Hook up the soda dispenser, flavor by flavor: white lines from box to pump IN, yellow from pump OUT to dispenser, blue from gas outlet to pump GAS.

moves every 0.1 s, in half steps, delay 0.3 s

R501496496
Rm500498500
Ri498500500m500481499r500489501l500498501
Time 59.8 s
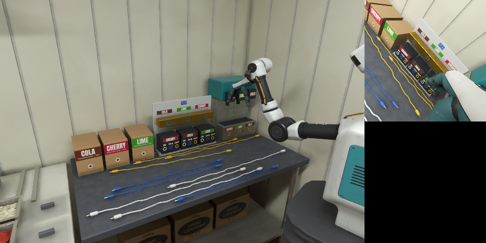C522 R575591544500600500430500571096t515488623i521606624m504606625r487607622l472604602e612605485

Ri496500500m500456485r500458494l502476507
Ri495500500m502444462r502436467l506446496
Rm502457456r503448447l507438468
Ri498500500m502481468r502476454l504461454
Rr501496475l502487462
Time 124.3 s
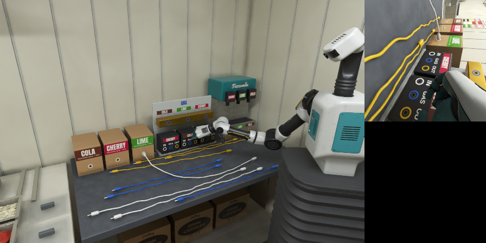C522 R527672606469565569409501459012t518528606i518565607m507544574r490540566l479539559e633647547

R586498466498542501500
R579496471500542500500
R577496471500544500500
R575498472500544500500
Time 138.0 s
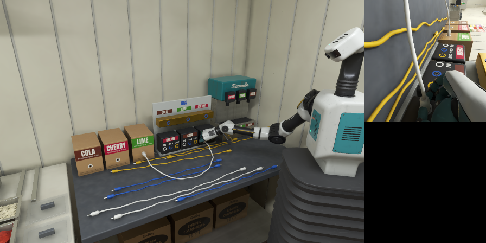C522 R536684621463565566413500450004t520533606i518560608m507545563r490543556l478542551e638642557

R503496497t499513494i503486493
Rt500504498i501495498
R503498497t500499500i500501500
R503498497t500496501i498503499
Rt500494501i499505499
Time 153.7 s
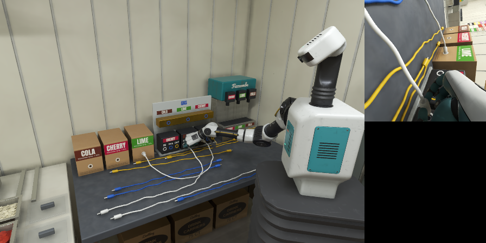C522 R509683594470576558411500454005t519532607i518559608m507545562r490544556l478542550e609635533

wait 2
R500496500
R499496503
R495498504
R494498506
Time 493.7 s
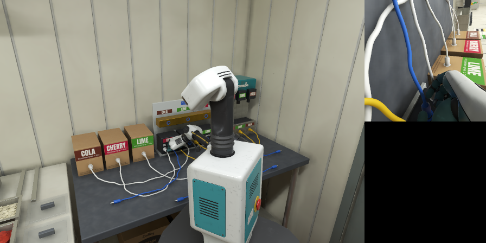C522 R484684587471569566413510451015t518526605i517568609m506543574r490540566l478539559e558648500

Ri499501500
Rt500504500i501495499
Ri501494499
Ri501494499
Rt500502500i501494499
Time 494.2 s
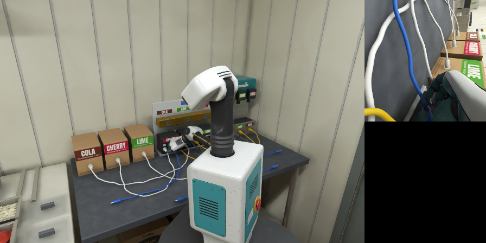C522 R485684584471570566413509451013t518528606i517568609m506543574r490540566l478539559e562649499

Ri501495500
Rt500502500i501495500
Rt500503500i501495500
Rt499504500i500495500
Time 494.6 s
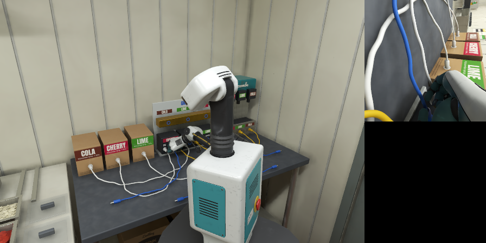C522 R485685584471570565413509451006t518531606i518561608m506543574r490540566l478539559e562649499

Rt500504500i500495500
Ri500495499
Rt500504500i501495499
Rt500501500i501495499
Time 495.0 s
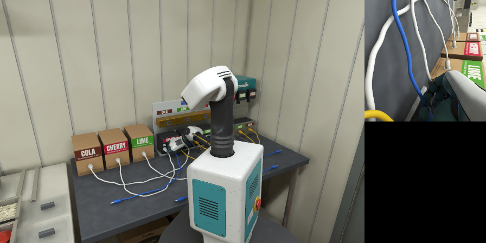C522 R485685584471570565413509451000t518534606i519555608m506543574r490540566l478539559e562649499

Rt500499500i501497499
Rt500506497i501494496m500501500r500500499
Rt501513493i502488492m500500497r500500497l501501498
Rt502519489i503483488
Rm500500497r500500497l501501497
Rm501500497r500500497l501500497
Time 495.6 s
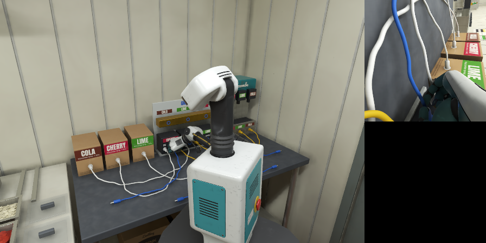C522 R485685584471570565413509451000t518535607i519552609m506543574r490540566l478539559e562649499

Rm501500497l501500498
Rm500500497r500500497l500500498
Rm500500497r500501497l500500498
Rm500500497l500500498
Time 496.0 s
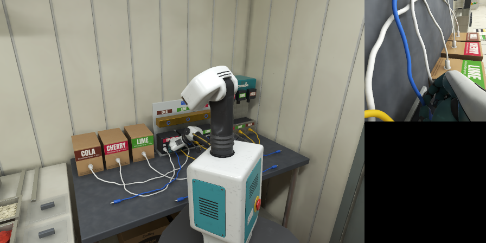C522 R485685584471570565413509451000t518536606i520551608m506543570r490540562l479540556e562649499

R499496498m500500497r500501497l500501498
R497496505m500500497l500501498
R495496510m500501498r500501498
R492494513l500501499
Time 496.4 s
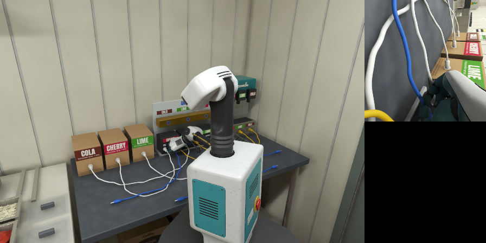C522 R485685584471570565413510451000t518537606i520551608m507543566r490541559l479540553e562649499

R490494514m500502499r500501499l500501499
R490494516m500501499r500501499
R490494516
hold
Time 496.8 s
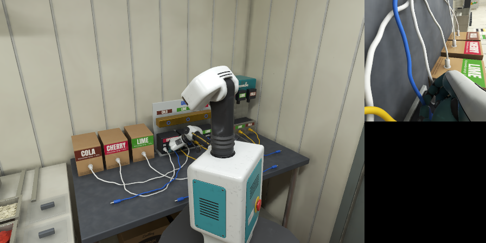C522 R484685585471570565413509451000t519537605i520551607m507544563r490542557l478541552e559649500

Rt501517491
hold
hold
R497496503
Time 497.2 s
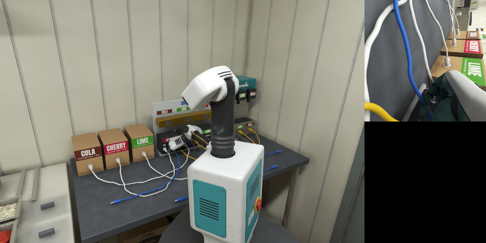C522 R484685586471570565413509451000t519537605i520550607m507545562r490542556l478542551e556649500

R499496498i503485490
R499494498t501511495i502492494m500499503r500500502l500499501
Rt499500500i499505499m500498507r500498506l500499503
Rt499492502i498514501m500499510l501497506
Rt499490503i498515501m500500505r500498508l501498507
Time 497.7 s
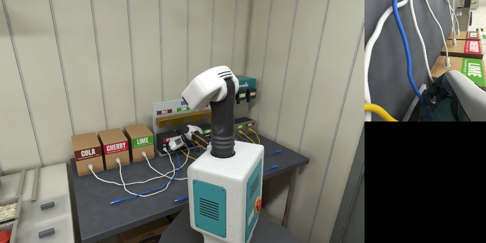C522 R484684586471570565413509451000t519537605i520551607m507545562r490542556l478542551e558649500

Rt499489503i498513501m500500502l501499505
Rt499494500i499510500m500500502r500501503
Rt500499499m500500504r500500501l500500501
R498492492t500501499i499506501
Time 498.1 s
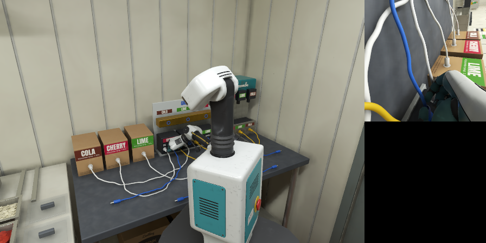C522 R484684586471570565413510451006t518531606i518561607m507543571r490540562l478539556e558649500

R501476485501498502500t500502500
R505456471499496503500i499505502
R505440448498488501500t500501500
R502440426497480499500i500498501
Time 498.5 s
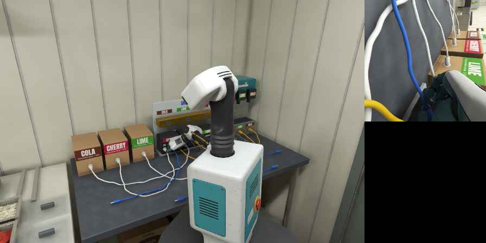C522 R484684587471570566413510451014t517527607i518567606m507543574r490540566l478539559e558649500

R491456406497472499500i501495500
R482474397496466499500
R477486396494464500500
R476490398494462500500
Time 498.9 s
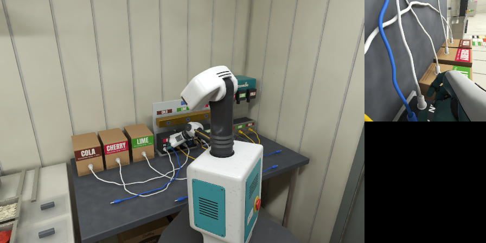C522 R484675578466570563417509445015t517528607i517571608m507544575r490540566l478539559e569644501

R477494402494460500500
R479496406494460500500
R480496410494460502500
R480496410494460502500
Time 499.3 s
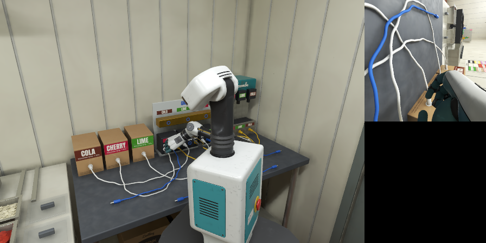C522 R480672558453572551432507427012t518528607i518566608m507544575r490540566l478539559e577638501

R480496410494462500500
R478496411494462500500
R477496407496462499500
R476496405496462499500
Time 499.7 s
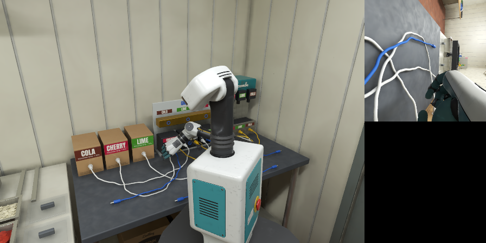C522 R475672539441573534454504411012t518528607i518566608m507544575r490540566l478539559e577639500

R476498398496462499500
R474498397494464500500
R474498397494468500500
R476496405496472499500
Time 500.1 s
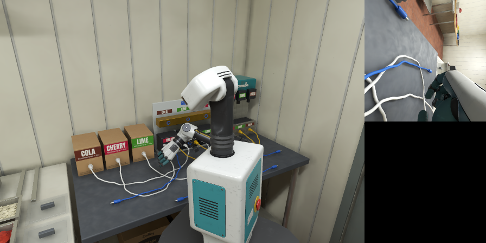C522 R471672521435574516478502403012t518528607i518566608m507544575r490540566l478539559e572646499

R481496422497480499500
R486496444497488499500
R494496468500494500500
hold
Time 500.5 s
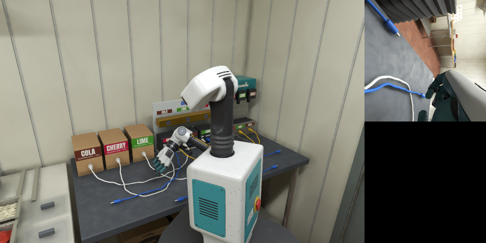C522 R466672501433575499500498400012t518528607i518566608m507544575r490540566l478539559e563656493

hold
R499498498
hold
hold
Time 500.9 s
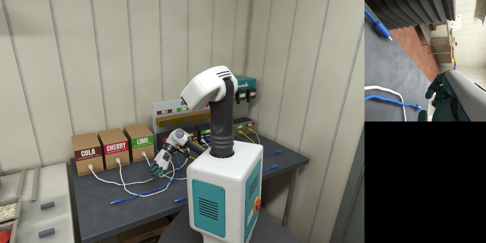C522 R464672493434575495506498400012t518528607i518566608m507544575r490540566l478539559e559661490

B498498501
B494493502
B489486504
B483479507
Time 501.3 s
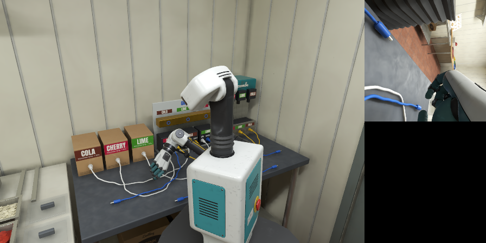C522 R464672493434575495506498400012t518528607i518566608m507544575r490540566l478539559e559661490

B478474509
B474470510
B474468510
B475469510
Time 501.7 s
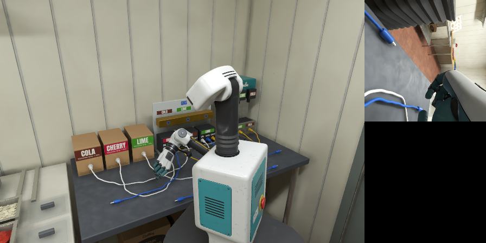C522 R469672495434575494507498400012t518528607i518566608m507544575r490540566l478539559e565660493

B476472510
B480476509
B485481506
B490488504
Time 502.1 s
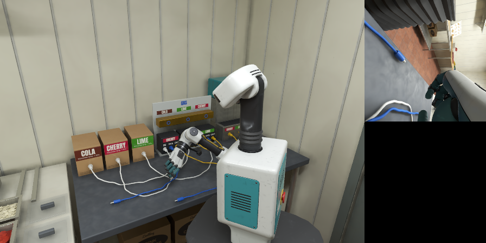C522 R483672499434575492510498401012t518528607i518566608m507544575r490540566l478539559e578661500

hold
hold
hold
hold
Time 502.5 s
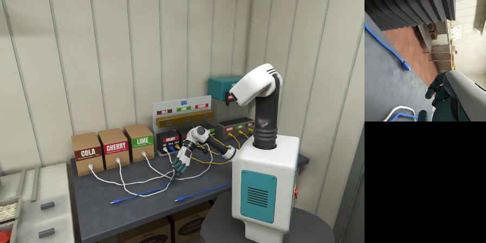C522 R491672501434575490512498401012t518528607i518566608m507544575r490540566l478539559e586661504

hold
hold
hold
hold
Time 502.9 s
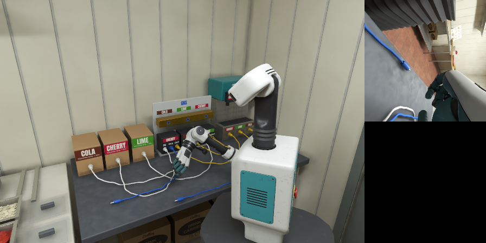C522 R490672500434575490512498401012t518528607i518566608m507544575r490540566l478539559e586661504

R500496494
R507496481501496502500
R513498462501488502500
R518500444499480504500
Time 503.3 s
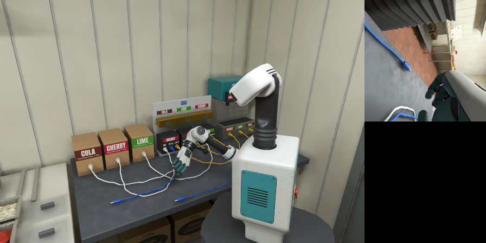C522 R491672501434575490512498401012t518528607i518566608m507544575r490540566l478539559e586661504

R522504430500472506500
R523510428501468508500
R522518430501466508500
R520532437498468507500
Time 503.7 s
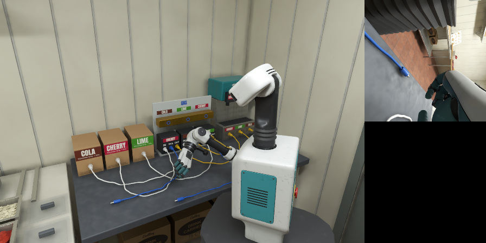C522 R493672495434574486519498402012t518528607i518566608m507544575r490540566l478539559e587662503

R517544446497472505500
R510546465499482503500
R503540484501492502500
R503524495
